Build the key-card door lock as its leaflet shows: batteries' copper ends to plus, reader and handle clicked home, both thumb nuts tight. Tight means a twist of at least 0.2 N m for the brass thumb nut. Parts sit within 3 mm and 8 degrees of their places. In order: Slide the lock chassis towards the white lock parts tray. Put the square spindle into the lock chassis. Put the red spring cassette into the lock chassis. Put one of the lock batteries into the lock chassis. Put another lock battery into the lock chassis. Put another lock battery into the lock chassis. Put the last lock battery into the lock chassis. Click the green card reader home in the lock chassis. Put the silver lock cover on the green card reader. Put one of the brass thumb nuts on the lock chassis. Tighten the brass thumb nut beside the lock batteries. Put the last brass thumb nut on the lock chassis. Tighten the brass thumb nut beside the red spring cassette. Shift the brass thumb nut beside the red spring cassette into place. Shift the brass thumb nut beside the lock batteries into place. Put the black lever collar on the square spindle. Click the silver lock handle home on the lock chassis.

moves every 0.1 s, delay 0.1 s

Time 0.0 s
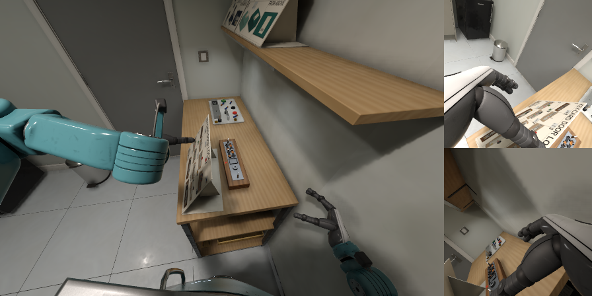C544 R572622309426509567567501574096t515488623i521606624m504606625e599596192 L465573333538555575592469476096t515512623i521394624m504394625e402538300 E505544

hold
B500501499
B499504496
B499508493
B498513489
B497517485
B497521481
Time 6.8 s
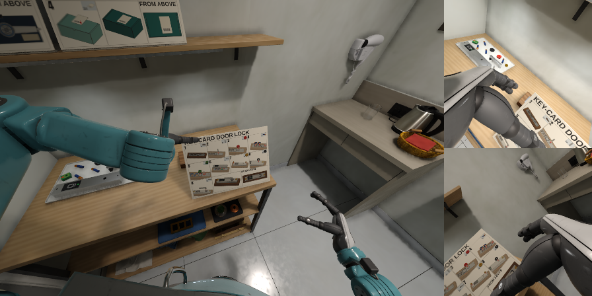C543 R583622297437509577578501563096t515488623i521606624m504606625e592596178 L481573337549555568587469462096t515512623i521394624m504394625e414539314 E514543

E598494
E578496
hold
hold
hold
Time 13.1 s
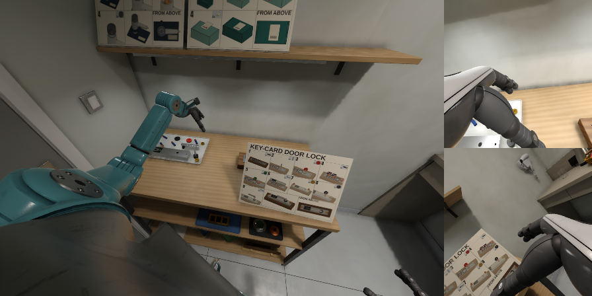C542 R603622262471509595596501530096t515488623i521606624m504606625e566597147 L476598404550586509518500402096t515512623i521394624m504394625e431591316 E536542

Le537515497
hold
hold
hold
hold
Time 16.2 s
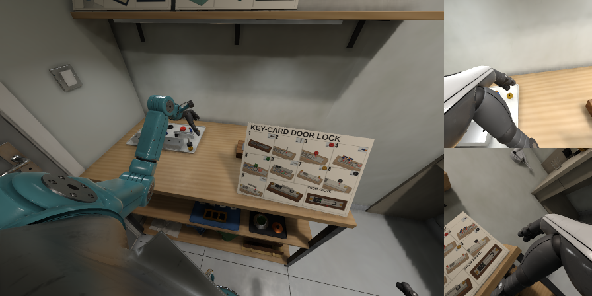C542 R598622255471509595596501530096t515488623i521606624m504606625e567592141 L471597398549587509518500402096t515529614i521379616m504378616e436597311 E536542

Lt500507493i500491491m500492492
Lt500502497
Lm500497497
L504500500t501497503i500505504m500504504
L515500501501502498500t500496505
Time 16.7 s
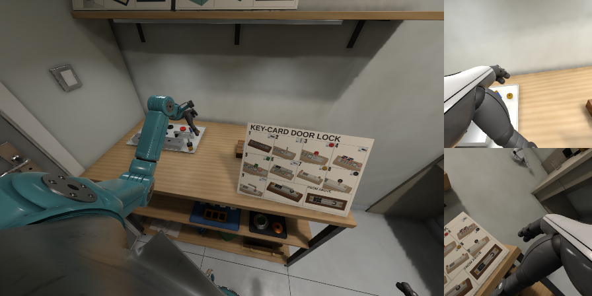C542 R598622255471509595596501530096t515488623i521606624m504606625e567592141 L472597398549587509518500402096t515536607i521371607m504371609e436597311 E536542

L529499502501504496500
L543500503501507495500t500496502i500503501m500501500
L553502504501509494500t500500499i500500501m500500501
L557506504501509493500t500498500i500502501m500501500
L557511504500509492500t500492505i500506504m500504502
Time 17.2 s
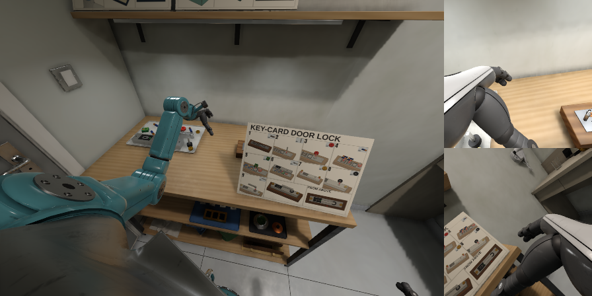C542 R598622255471509595596501529096t515488623i521606624m504606625e567592141 L498599400559581502504500400096t515531611i521377612m504375613e447596314 E536542

L555519504500510491500t500501500i500500499m501500500
L550528504500511491500t500501500i500498499m500499500
L542538504500510491500t500504498
L532542503500509492500
L521538502500507494500
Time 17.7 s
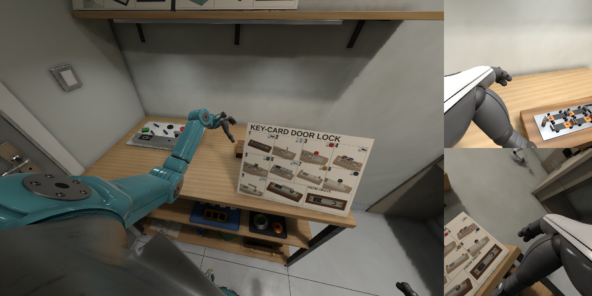C542 R598622255471509595596501529096t515488623i521606624m504606625e567592141 L519613401569572491487500401096t515531612i521376612m504375613e459595315 E536542

L511528502500504496500
L504515501
hold
hold
hold
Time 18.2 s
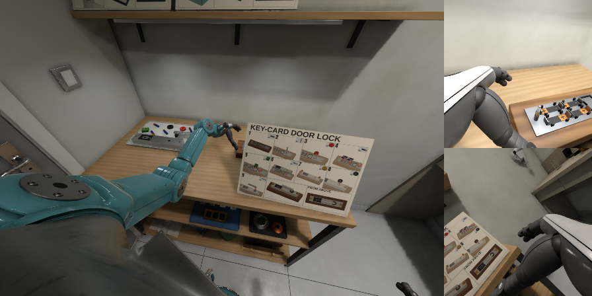C542 R598622255471509595596501530096t515488623i521606624m504606625e567592141 L522621401571569488483500401096t515531612i521376612m504375613e460595315 E536542

L504509499500501500500t500499500
L508518498t500495503i500504502m500502501
L510521498t500498502i500502502m500502502
L510519498t500495503i500504502m500502501
L510516498t500487506i500509504m500505501
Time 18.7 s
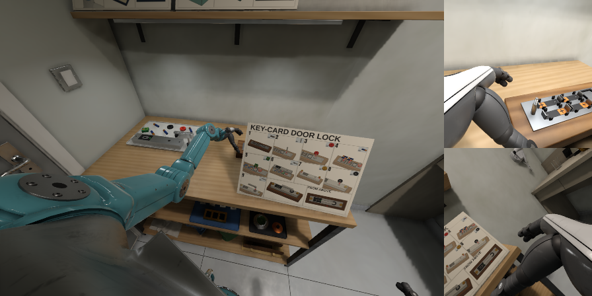C542 R598622255471509595596501530096t515488623i521606624m504606625e567592141 L526628400571569487482500402096t515528614i521378614m504377614e463595315 E536542

L510515498t500501499i500499500m500501500
L510514498t501500500i500501501m500501501
L509513498t500508496i500495498m500498500
L505508499
hold
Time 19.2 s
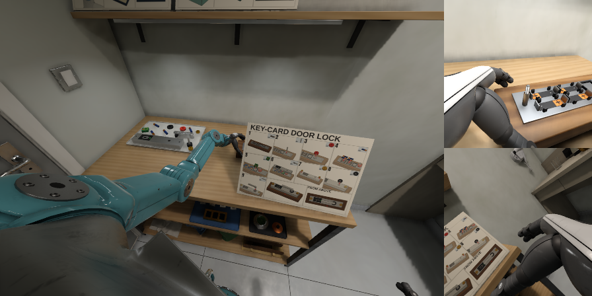C542 R598622255471509595596501530096t515488623i521606624m504606625e567592141 L530635400571569488482500402096t515527614i521379614m504378615e466594315 E536542

hold
Lt500497502i500503502m500502502
Lt500495503i500505503m500504503
Li500505504m500504504
Lt500497502i500504503m500504503
Lt500501500i500504503m500505503
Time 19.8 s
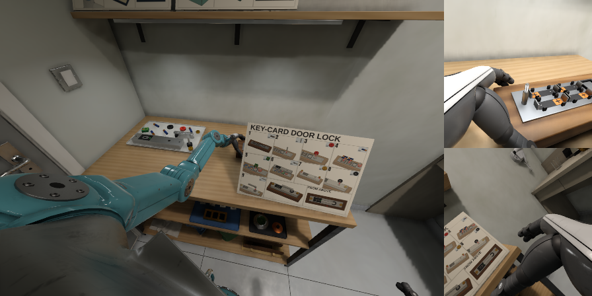C542 R598622255471509595596501530096t515488623i521606624m504606625e567592141 L530635400571569488482500402096t515524616i521383618m504382618e466594315 E536542

Lt500504497i500505503m500505503
Lt500504497i500505503m500505503
Li500505503m500504503
Li500505503m500505503
Li500505503m500505503
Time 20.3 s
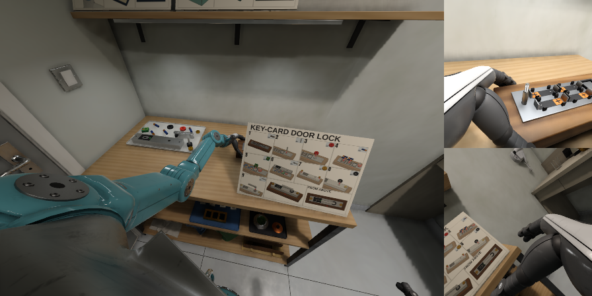C542 R598622255471509595596501530096t515488623i521606624m504606625e567592141 L530635400571569488482500402096t515528614i521389622m504389623e466594315 E536542

Li501500500m500505503
Lm500505502
Lm500505501
Lt500499500i499503501m500501500
Lt500492504i499511504m500504500
L501502498499501501500t501480508i499519506m500508501
Lt502469509i499528506m500514501
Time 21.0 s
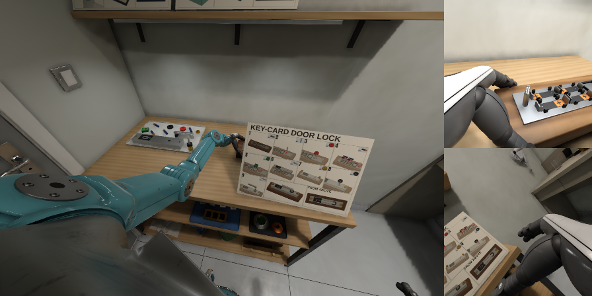C542 R598622255471509595596501530096t515488623i521606624m504606625e567592141 L530634400571569488483501401096t515523616i522392623m504395625e466593315 E536542

Lt502469507i499529505m500514501
Lt501469506i498532505m500517501
L501502497499500500500
hold
L502503497m500517500
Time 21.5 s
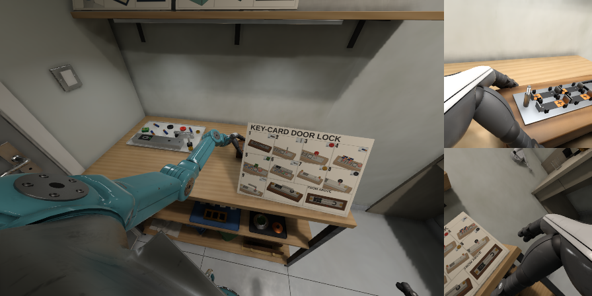C542 R598622255471509595596501530096t515488623i521606624m504606625e567592141 L530634400571569488482501402096t515516620i522394624m504397626e466593315 E536542

hold
hold
L496503499499497501500
L489503500499494501500
L482503501499492500500
L476503502499490500500
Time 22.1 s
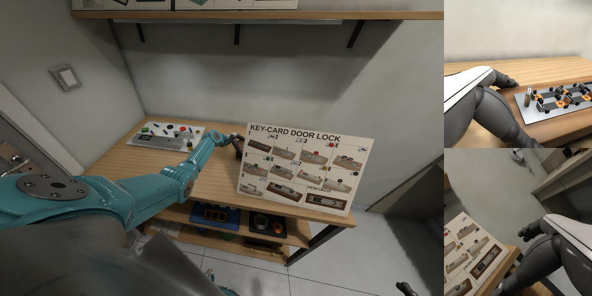C542 R598622255470509595596501530096t515488623i521606624m504606625e566592141 L528634400572569491486501401096t515516621i525395625m505396626e464596313 E536542

L471503503499489501500
R499499501 L470503504498488501500t502470504i493530504m499518500
L470504503497488501500
L471505501497488501500
L470505500497488501500t505471504m499520500
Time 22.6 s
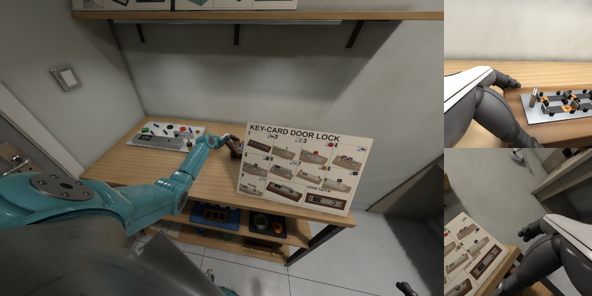C542 R598622255470509595596501530096t515488623i521606624m504606625e566592141 L518634401573569503502502400096t514516621i527398626m506395625e460602306 E536542

L470505498497488501500t502467504i494527504m498517501
L469505496497487501500e487510485
L470506495496487501500m498519500e486509484
L471507493496488502500e486509485
L472507492495489502500e487509485
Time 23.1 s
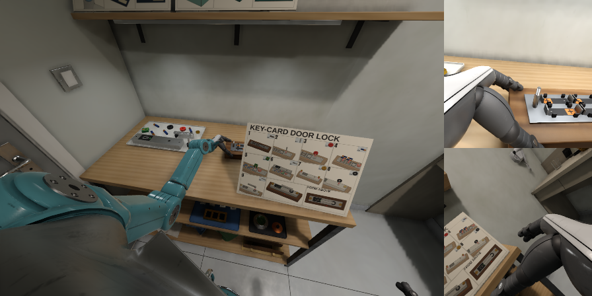C542 R598622255470509595596501530096t515488623i521606624m504606625e567592141 L508633399572568515518503402096t513514622i529406627m507390625e454608298 E536542

L473507491496489501500e491508484
L475507492496490501500
L482508495
L491509500495496501500t502467502i493522495m500520498
Lt501462502i493523494m500514498
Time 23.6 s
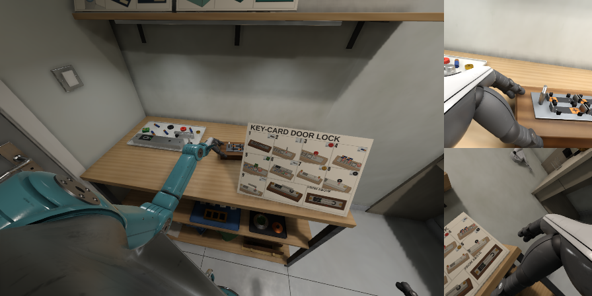C542 R598622256470508595596501530096t515488623i521606624m504606625e567592142 L500633395570568523528503404075t515504624i528415629m505412626e451610293 E536542

Li493524493
Lt502459501i493524494m500509499
L496508502t502466501i494516496m500502499
L496503503t500490502i495493499m500482499
L496498503t501517493i498467492m500461492
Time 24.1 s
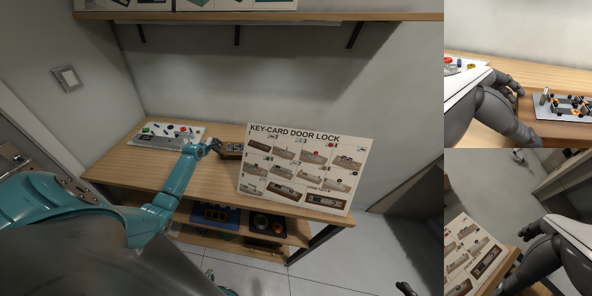C542 R598622256471509595596501530096t515488623i521606624m504606625e567592142 L500632395569568523530502404069t513503625i526419625m504419624e451610292 E536542

L496493503t502528487i496459488m500457490
L498488503498500501500t503531483i496459484m500471490
L502485502498502501500t498518489i497480490m500487494
L503486502499505502500t500505495i498494496
L504488504498508502500t500499500
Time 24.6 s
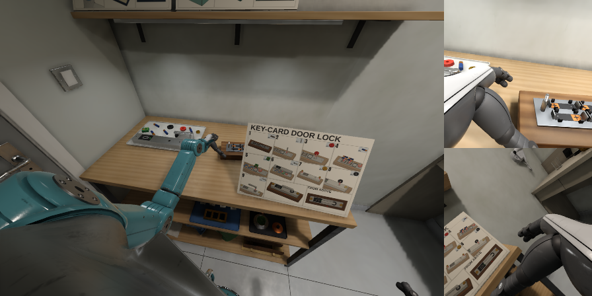C542 R598622255471509595596501530096t515488623i521606624m504606625e567592141 L499627396568570520528500404096t514533610i521374611m504376614e450609295 E536542

L505490505498510503500i500501501
L506491505498511503500
L506492504498512503500
L506492505499512503500
L505493505499511503500
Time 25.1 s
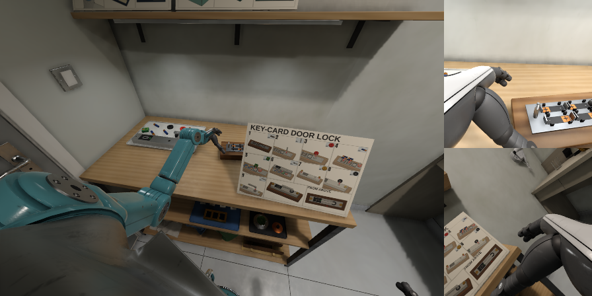C542 R598622255471509595596501530096t515488623i521606624m504606625e567592141 L502622397567574505509498400096t515531611i521375612m504375613e447603305 E536542

L504495504499509502500
L503497502499506501500
L502498501
L501499500500501500500
hold
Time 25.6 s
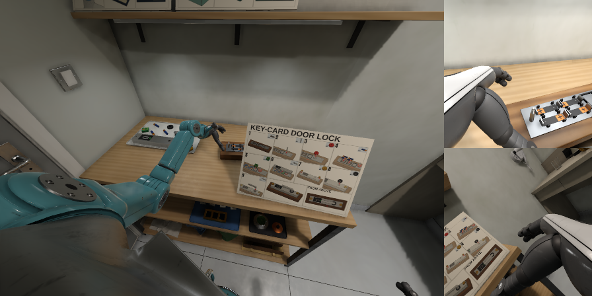C542 R598622255471509595596501530096t515488623i521606624m504606625e567592141 L504620398565576496498497400096t515531611i521375612m504375613e447600309 E536542

hold
L505509500501501499500t500498502i500504503m500503502
L511517499502501499500t500497502i500504502m500501501
L514522499502501499500t500489507i500510505m500505502
L513521499502501499500t500497502i500501501m500502502
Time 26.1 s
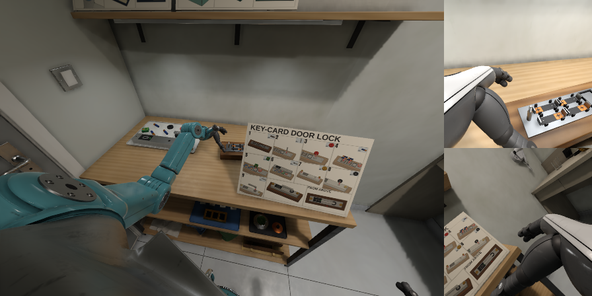C542 R598622255471509595596501530096t515488623i521606624m504606625e567592141 L507625398566575497497498400096t515529613i521379614m504377614e449601308 E536542

L511520499501501499500t500493504i500506503m500504501
L508518499t500504497i500497499m500500501
L507516500t500498501i500503502m500502501
L507515500t500504498i500496498m500498500
L504510500t500502499
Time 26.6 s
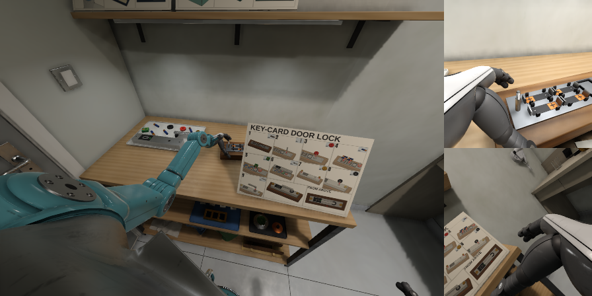C542 R598622255471509595596501530096t515488623i521606624m504606625e567592141 L512635398567575497495500400096t515524616i521382616m504380616e452601308 E536542

hold
hold
L500500500t499501499
hold
Lt499500500i500505504m500505504
hold
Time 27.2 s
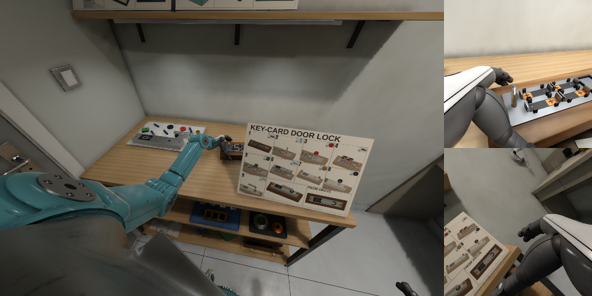C542 R598622255471509595596501530096t515488623i521606624m504606625e567592141 L512636398566575497496500400096t515528614i521380615m504379616e452602308 E536542

Li500505504m500506504
Li500506504m500506503
Li500507504m500506503
Li500507504m500505503
Li500507504m500504503
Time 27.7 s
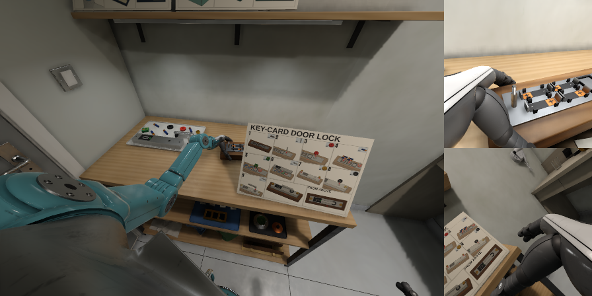C542 R598622255471509595596501530096t515488623i521606624m504606625e567592141 L512636398566575497496500400096t515527614i521389621m504389622e453602308 E536542

Li500501501m500504503
L500501499m500505502
Li500502500m500506501
Lm500506500
Lm500501500
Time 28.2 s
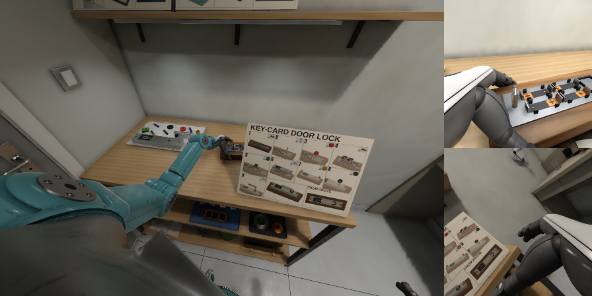C542 R598622255471509595596501530096t515488623i521606624m504606625e567592141 L512636398566575497496500400096t515528614i521390622m504394625e452602307 E536542

Lt500488505i500512504m500505501
Lt501475509i499521506m500511501
Lt502464510i499529506m500517501
Lt501470507i499528505m500517501
Lt500471506i499529506m500519501
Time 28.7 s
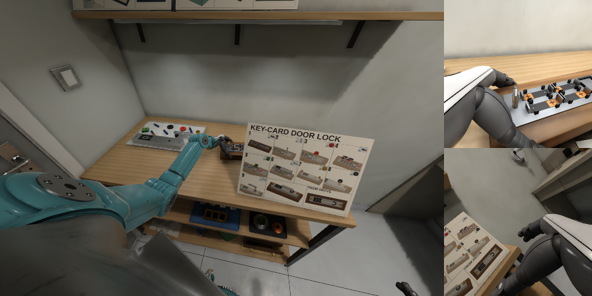C542 R598622255471509595596501530096t515488623i521606624m504606625e567592141 L512635398567575497495500400096t516516620i522395624m504396625e452601308 E536542

L501502499500500500500
Li498530505
Lt500472505m501518500
hold
L501503499
L496503501499501500500
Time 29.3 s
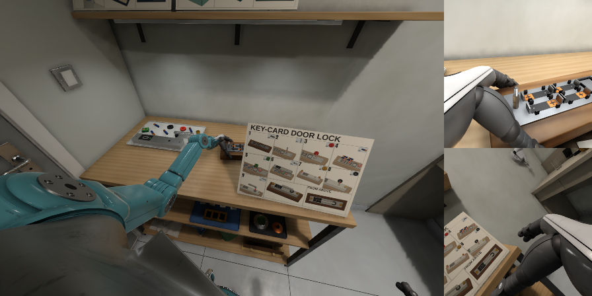C542 R598622255471509595596501530096t515488623i521606624m504606625e567592141 L512635398567574498496501400096t516517620i523395624m504397626e452602308 E536542

L490503504499502500500
L484503507499503501500
L480502510498503501500
L478502511t495473505i495529505m500518500
L477502511498502501500
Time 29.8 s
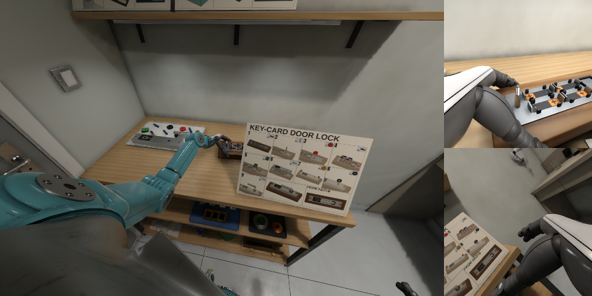C542 R598622255470509595596501530096t515488623i521606624m504606625e567592141 L507636401567574495491502400096t519517620i525395624m505398626e449599311 E536542

L477502511498502501500
L476503511498502501500
L476503510
L475503511497501501500t499466505i496528505m499514500
L475504511497502501500
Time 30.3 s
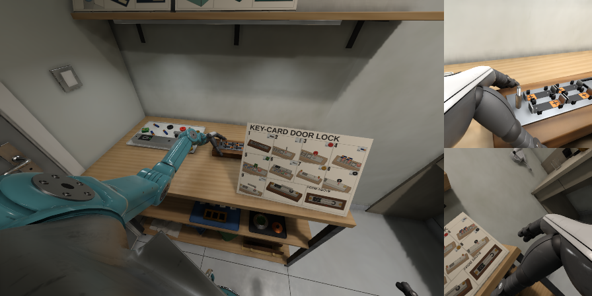C542 R598622255470509595596501530096t515488623i521606624m504606625e566592141 L498635405567574492486502401096t519518620i526395625m505398626e446596315 E536542

L476504511
L476503511498501501500
L476503511
L476503511497500501500
L477504510497500501500
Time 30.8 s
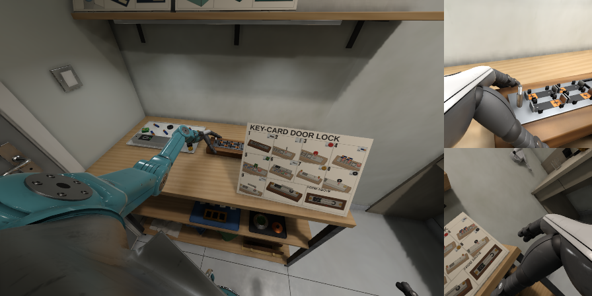C542 R598622255470509595596501530096t515488623i521606624m504606625e566592141 L491635408567574490483503402096t520516621i528394624m505396626e445591320 E536542

L482504508
L487504505497499502500
hold
hold
L493504503
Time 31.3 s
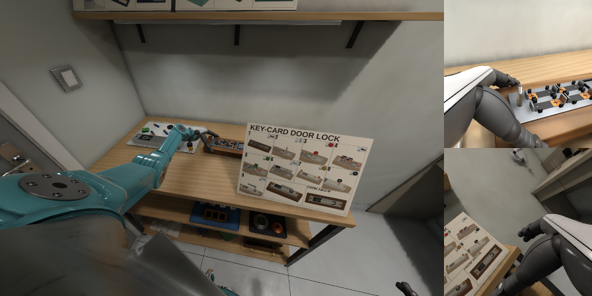C542 R598622256471509595596501530096t515488623i521606624m504606625e567592141 L488635410566574489481502402096t519515622i528393624m505395626e445588322 E536542

Lt499482503i496515504m499509500
L493503504t500500499i500501500m500501500
Lt500501499i500499500m500500499
L495503504t498503499i499500500m499500500
L497498502t498501499i499498499m500499499
L499490501t497501499i499498499m500498499
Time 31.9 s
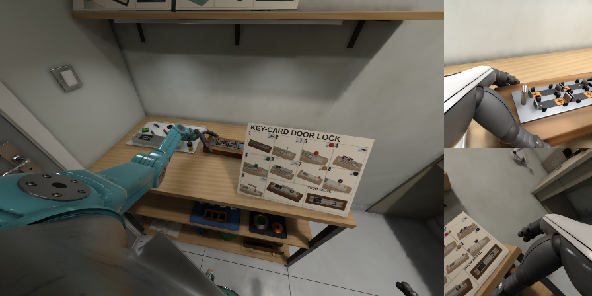C542 R598622255471509595596501530096t515488623i521606624m504606625e567592141 L487636410566574488482500402096t522519620i529390623m505393625e444588322 E536542

L500483501t496505496i497491494m500490494
L500480500t493513492i495486490m499485490
L502478499t495512492i495487490m499485490
L506479498500501502500t498507495i496492494
L514482497500501505500
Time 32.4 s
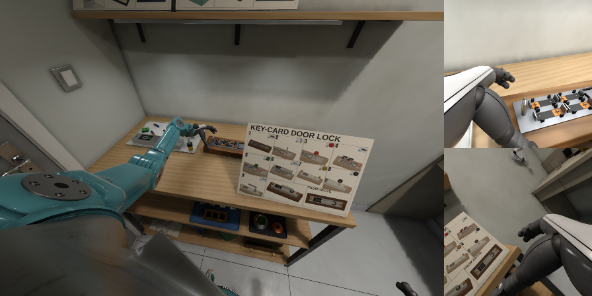C542 R598622255471509595596501530096t515488623i521606624m504606625e567592141 L487626410565575488483500402096t515531612i523377613m505377615e442589320 E536542

L523487495501502508500
L529493493501502509500i499500500
L532496493501502510500
L529498493501502510500
L525498494501502508500
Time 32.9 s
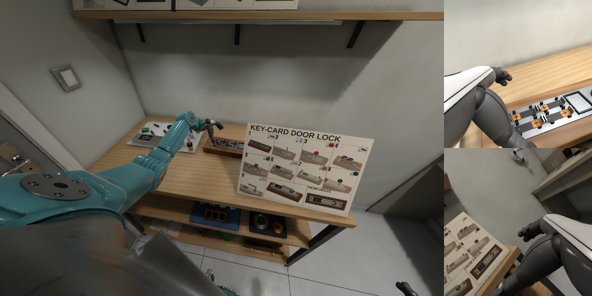C542 R598622255471509595596501530096t515488623i521606624m504606625e567592141 L501622406551585488480498402096t516531612i521375612m504375613e447589321 E536542

L517499496501502506500
hold
hold
hold
L505512498501501499500t500498501i500502501m500501500
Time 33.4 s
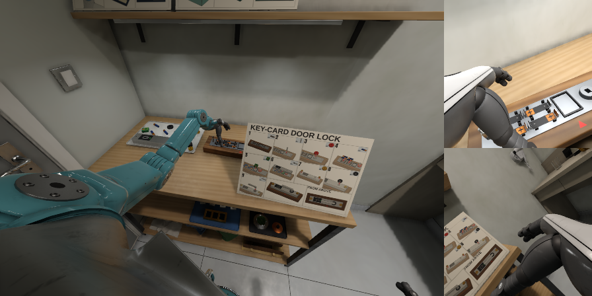C542 R598622255471509595596501529096t515488623i521606624m504606625e567592141 L505622405546588488478498402096t516531612i521375612m504375613e449588322 E536542

L511522497502502498500t500492504i500507503m500504501
L512526496t500498501i500503502m500503502
L509523498t500495503i500504502m500502501
L507522498t500485507i499510504m500505502
L505519499t501471511i499520507m500511503
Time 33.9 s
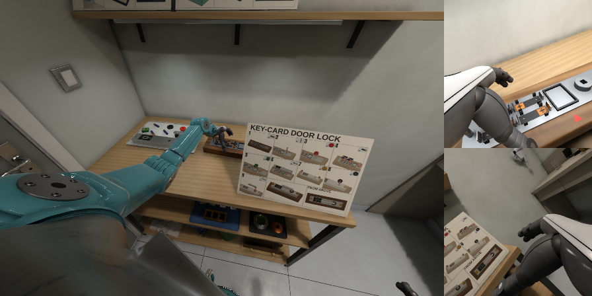C542 R598622255471509595596501530096t515488623i521606624m504606625e567592141 L510632404547587488476500403096t516526615i521380615m504378615e453590320 E536542

L503512499t499505497i500497499m500500501
Lt499501500i500494499m500498500
Lt498511494i501486495m500494499
Lt498508495i500494497
Lt498507495i500497498
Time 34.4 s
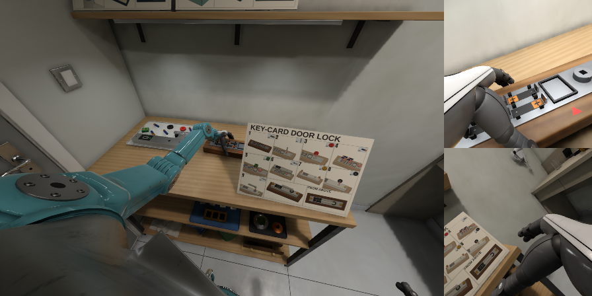C542 R598622255471509595596501530096t515488623i521606624m504606625e567592141 L511636404547587488476499403096t516526615i521381616m504380616e454591320 E536542

Lt499502499i500506504m500504504
Lt500501499i500505503
Li500505504m500505504
Lt500501499i500505503m500506503
Lm500506503
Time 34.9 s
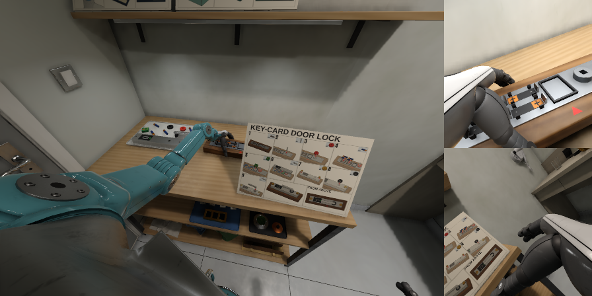C542 R598622255471509595596501530096t515488623i521606624m504606625e567592141 L511636404547587488476500403096t515531611i521385619m504385621e454591320 E536542

Li500506503m500506503
Li500505503m500505503
Lm500505503
Li500501501m500505502
Li500499499m500505501
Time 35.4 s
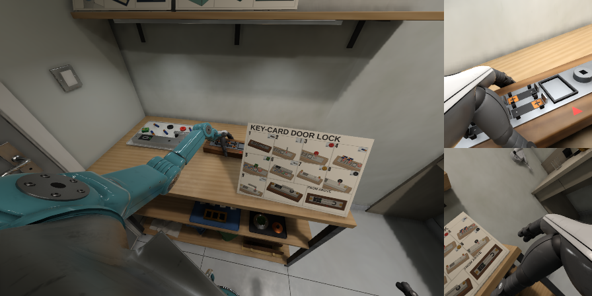C542 R598622255471509595596501530096t515488623i521606624m504606625e567592141 L511636404547587488476500403096t515531611i521390622m504392625e454591320 E536542

Lm500505500
Li500503501m500501500
Lt500489506i500512504m500505501
Lt501477511i499521506m500511501
Lt502467512i499527505m500515501
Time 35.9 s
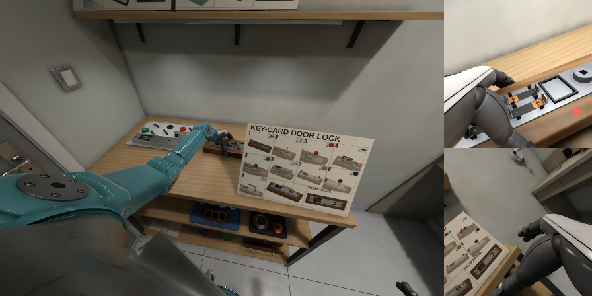C542 R598622255471509595596501530096t515488623i521606624m504606625e567592141 L511636404547587488476500403096t515527615i521393623m504395625e454590320 E536542

Lt501473508i499525504m500514501
Lt501468507i499532504m500521499
Lt501467506m500522499
L501502498
Lt501468505
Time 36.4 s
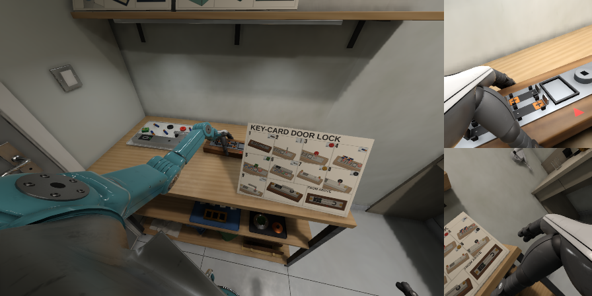C542 R598622255471509595596501530096t515488623i521606624m504606625e567592141 L511636404548587488476500403096t515517620i521395624m504397626e454590320 E536542

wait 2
L501500499
L501497499t501470505i499534504m500523499
L501495499
L502493499
L502491499
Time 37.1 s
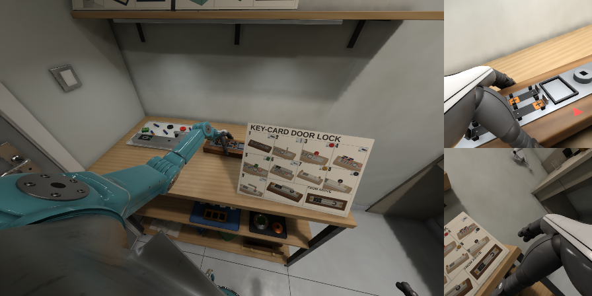C542 R598622255471509595596501530096t515488623i521606624m504606625e567592141 L511635404547587488476500403096t515517621i521395624m504397626e454591319 E536542

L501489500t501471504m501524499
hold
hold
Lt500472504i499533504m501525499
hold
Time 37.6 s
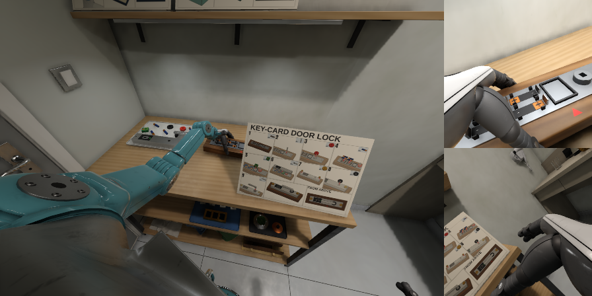C542 R598622255471509595596501530096t515488623i521606624m504606625e567592141 L511634403547587488476500403096t515517621i522394624m504396626e453591319 E536542

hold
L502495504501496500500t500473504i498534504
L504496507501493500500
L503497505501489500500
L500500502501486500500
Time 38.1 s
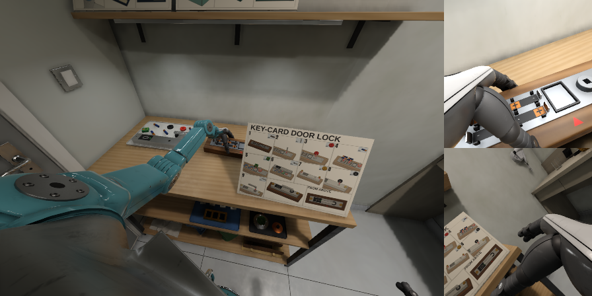C542 R598622255471509595596501530096t515488623i521606624m504606625e567592141 L512631406549587493486500401096t514517621i521403626m504401626e455590320 E536542

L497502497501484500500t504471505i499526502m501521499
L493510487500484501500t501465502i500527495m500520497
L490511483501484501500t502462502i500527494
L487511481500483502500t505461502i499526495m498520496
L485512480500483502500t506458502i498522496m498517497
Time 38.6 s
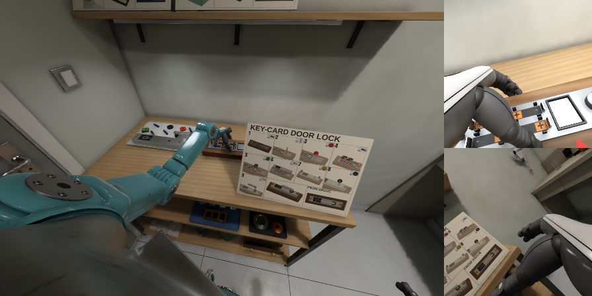C542 R598622255470509595596501530096t515488623i521606624m504606625e567592141 L510630403550587503508499400080t512508624i522415626m506411626e453598313 E536542

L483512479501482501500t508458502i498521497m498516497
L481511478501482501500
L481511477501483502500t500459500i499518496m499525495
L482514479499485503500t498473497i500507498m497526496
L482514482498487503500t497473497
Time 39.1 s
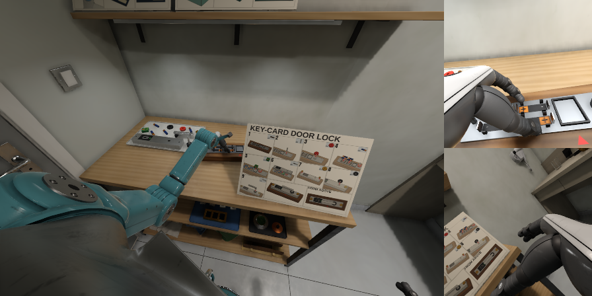C542 R598622255470509595596501530096t515488623i521606624m504606625e567592141 L503629395548586517532501405055t520489628i521434623m508404626e452606301 E536542

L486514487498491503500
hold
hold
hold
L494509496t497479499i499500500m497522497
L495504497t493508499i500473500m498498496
